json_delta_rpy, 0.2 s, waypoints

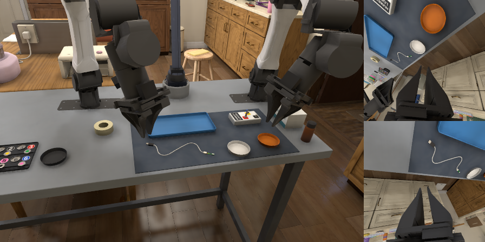R 376 -124 97, 27 30 -91, -53 84 12, 14. L 376 179 108, 5 -48 -88, 84 50 -22, 14. Camera 827 -125 420, -82 15 -55, 16 99 4

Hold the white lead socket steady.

{"right": {"position": {"x": -2.5, "y": 20.6, "z": -5.2}, "rotation": {"roll": 1.5, "pitch": -2.9, "yaw": 4.2}}, "left": {"position": {"x": 2.0, "y": -10.5, "z": -8.2}, "rotation": {"roll": -3.3, "pitch": -2.1, "yaw": -7.0}}}
